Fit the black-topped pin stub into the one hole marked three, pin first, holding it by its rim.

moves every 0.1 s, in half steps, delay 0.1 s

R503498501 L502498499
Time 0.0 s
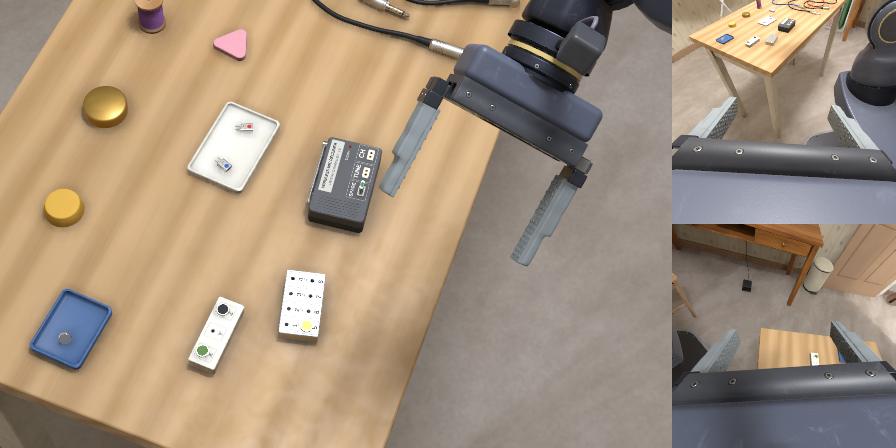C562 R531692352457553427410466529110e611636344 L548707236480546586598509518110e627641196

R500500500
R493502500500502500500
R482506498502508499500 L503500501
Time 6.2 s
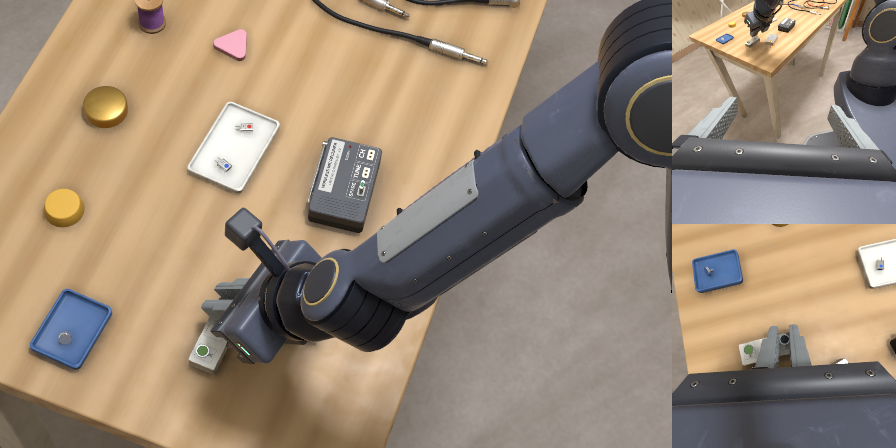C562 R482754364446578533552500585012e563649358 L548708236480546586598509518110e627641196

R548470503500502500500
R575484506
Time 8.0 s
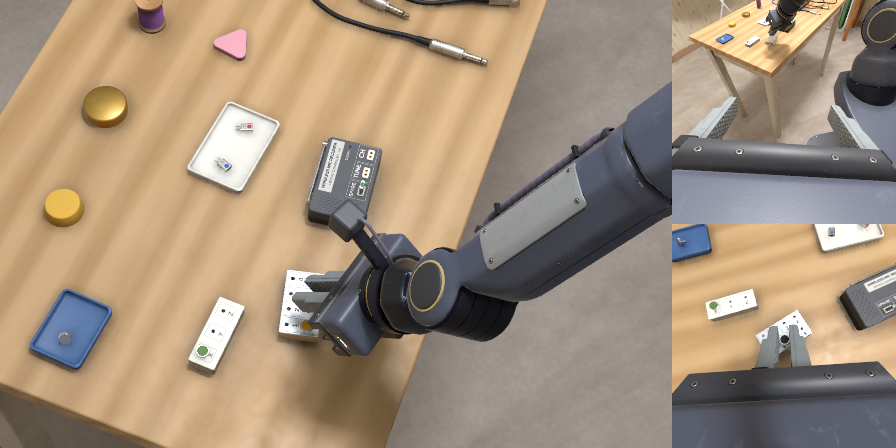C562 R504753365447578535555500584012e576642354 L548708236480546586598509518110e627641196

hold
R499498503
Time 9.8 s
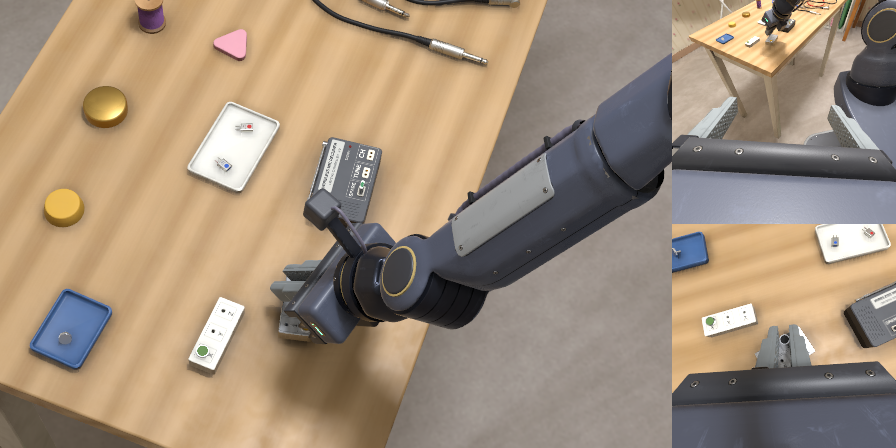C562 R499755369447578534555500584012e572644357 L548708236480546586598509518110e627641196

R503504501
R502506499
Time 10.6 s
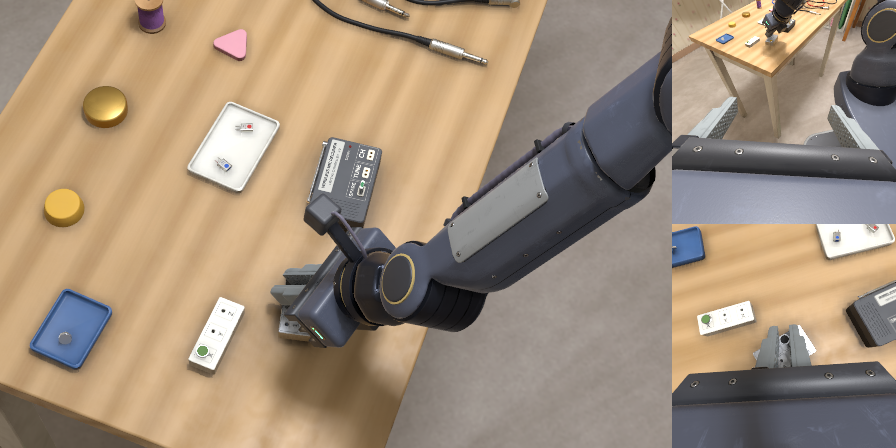C562 R499757369447578535555500584012e570646358 L548707236480546586598509518110e627641196

hold
R502500499
R503498501500500500506
hold
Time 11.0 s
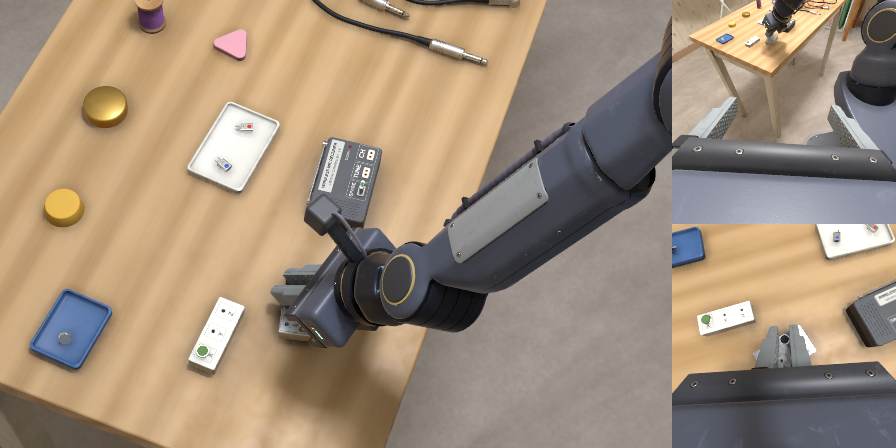C562 R499757369447578535555500584012e570646358 L548708236480546586598509518110e627641196

hold
hold
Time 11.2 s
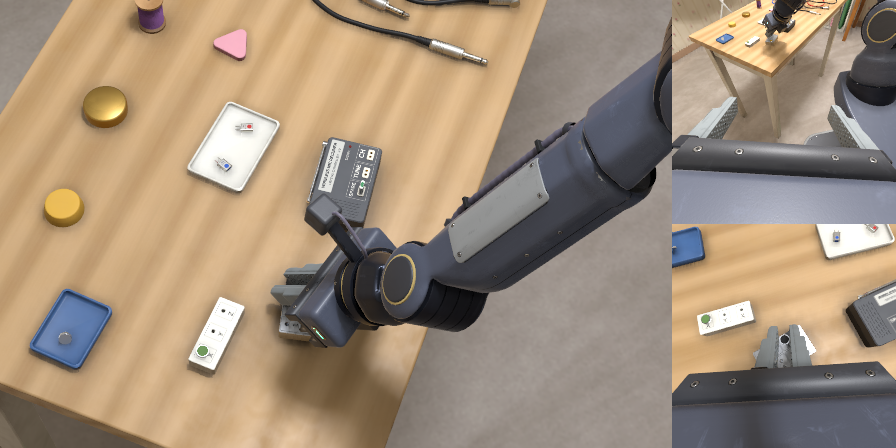C562 R499757369447578535555500584018e571646358 L548708236480546586598509518110e627641196

R502496499500500500540
R502482499500500500540
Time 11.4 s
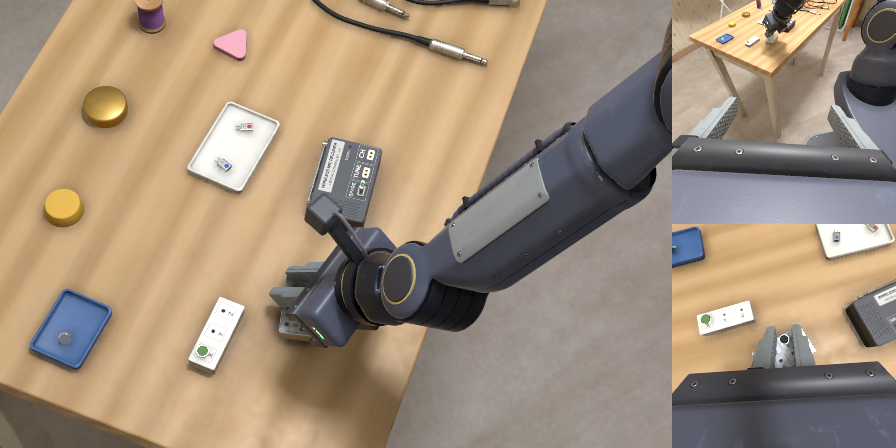C562 R499757369447578535555500584025e571646358 L548708236480546586598509518110e627641196

R507464495500500500540
R521446488500500500540
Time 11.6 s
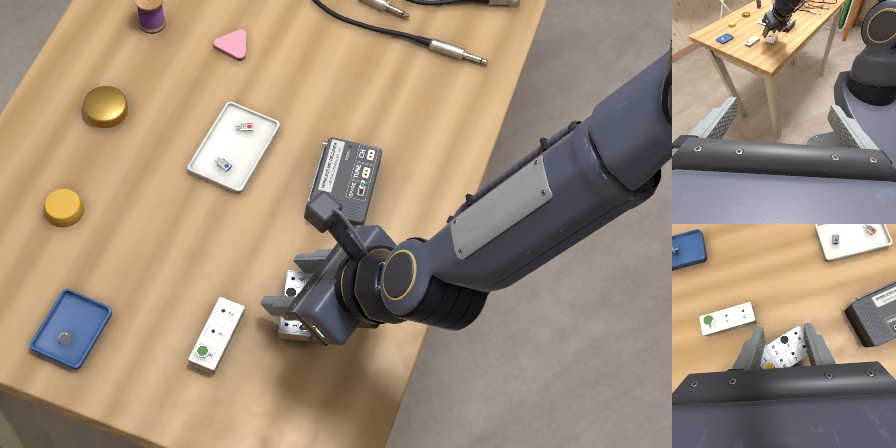C562 R499755369447578535555500584053e572645357 L548708236480546586598509518110e627641196

R536436478500500500540
R546434471500500500540
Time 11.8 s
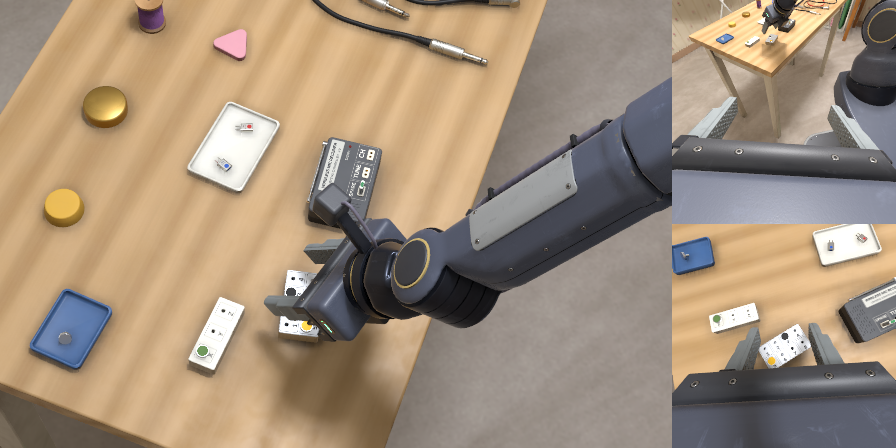C562 R503747366447578535555500584072e581639351 L548708236480546586598509518110e627641196

R547440470500500500538
R541452474
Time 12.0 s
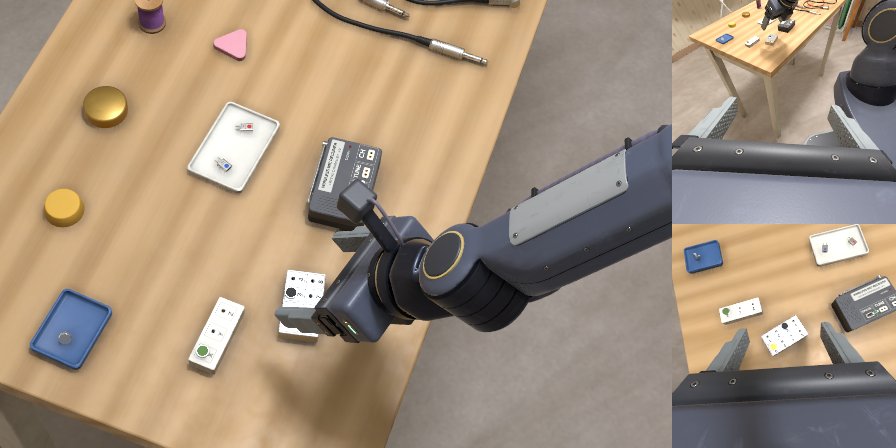C562 R506742364447578535555500584093e585637349 L548708236480546586598509518110e627641196

R527468483
R514484493
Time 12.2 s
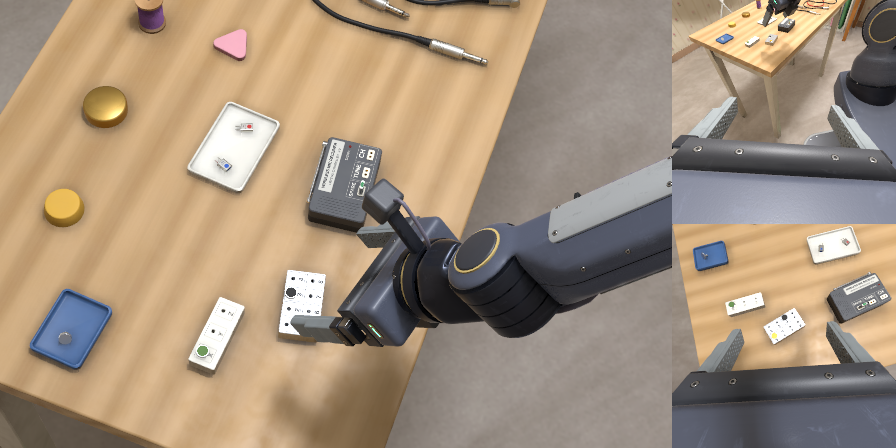C562 R511736361447577535555500584110e596635344 L548708236480546586598509518110e627641196

hold
hold
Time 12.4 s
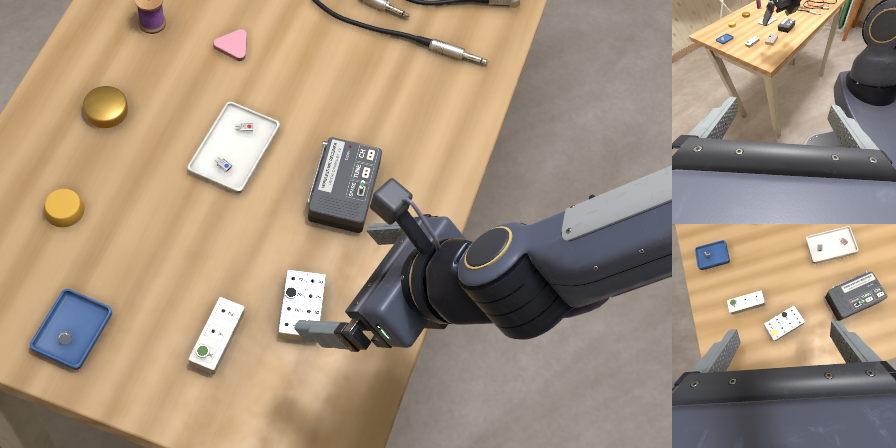C562 R511736361447578535554499584110e597635343 L548708236480546586598509518110e627641196

hold
hold
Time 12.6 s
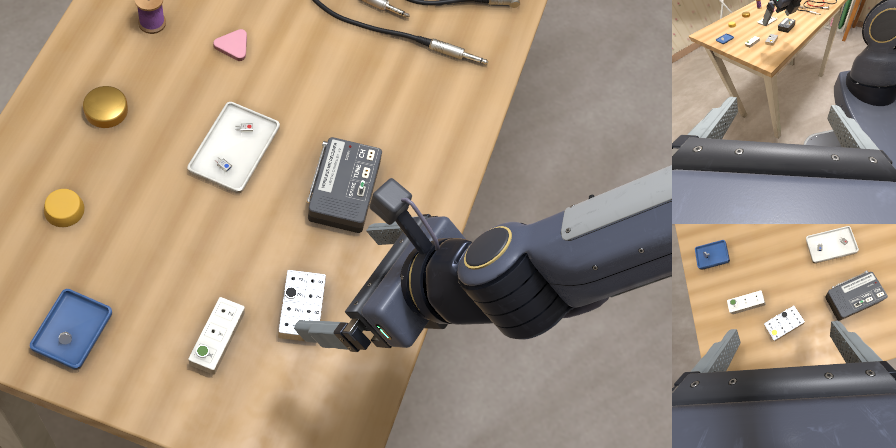C562 R511736361447578535554499584110e597635343 L548708236480546586598509518110e627641196

hold
hold
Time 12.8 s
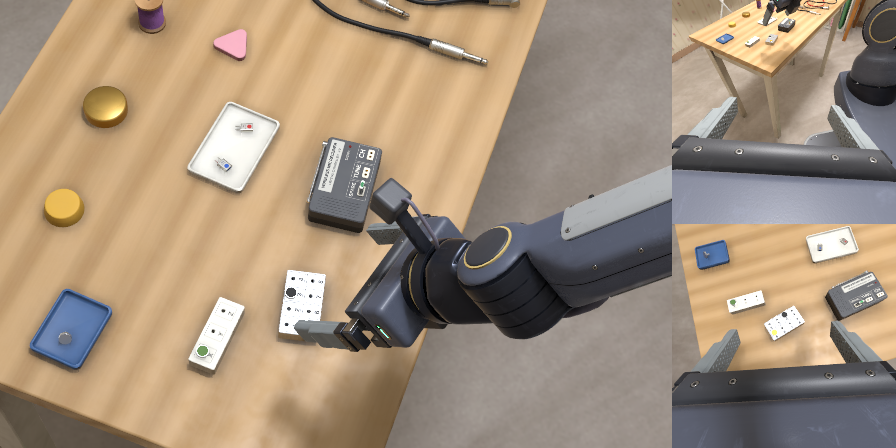C562 R511736361447578535554500584110e597635343 L548708236480546586598509518110e627641196

hold
hold
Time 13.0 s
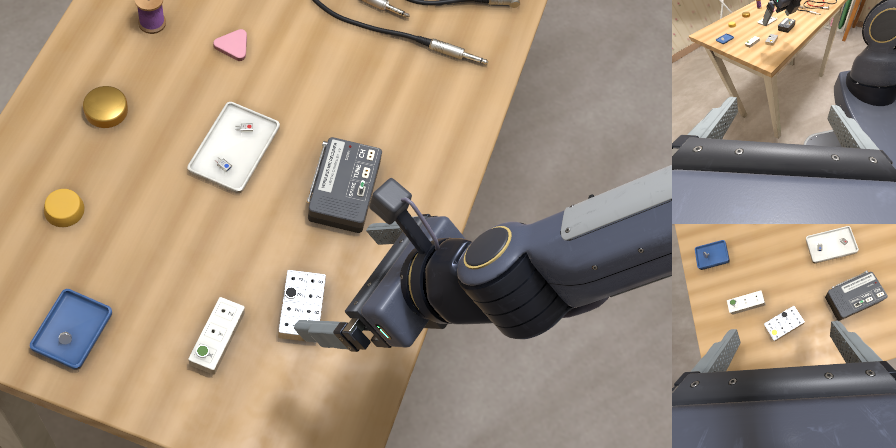C562 R511736361447578535554500584110e597635343 L548708236480546586598509518110e627641196

hold
hold
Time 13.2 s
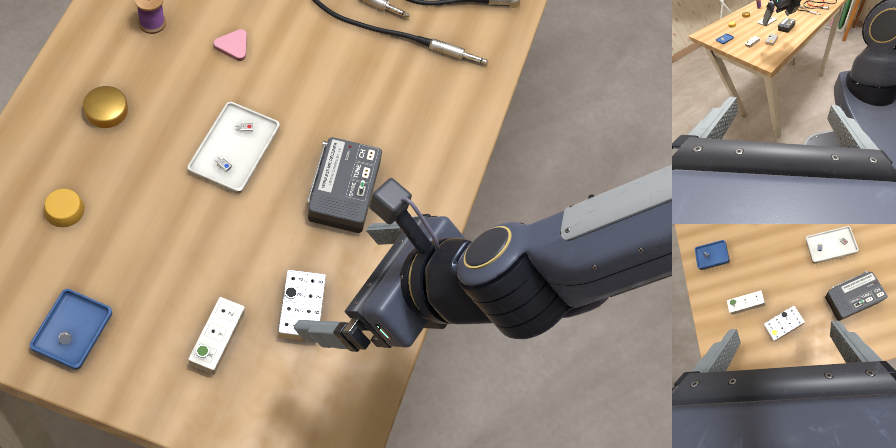C562 R511736361447578535554500584110e597635343 L548708236480546586598509518110e627641196

hold
hold
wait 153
done
